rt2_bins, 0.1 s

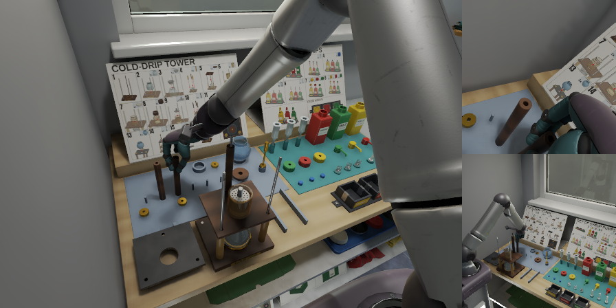R 615 129 915, -8 16 -98, 81 59 3, 7, tips 15 34 124, 23 53 125, 6 59 126, -9 40 61, -20 38 55. Base. Camera 93 226 1383, 69 -36 -63, -41 -91 6

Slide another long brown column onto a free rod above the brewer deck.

0 128 128 136 128 128 128 255 128 128 128 128 128 128 128 128 128 128 128 128 128 128 128 128 128 128
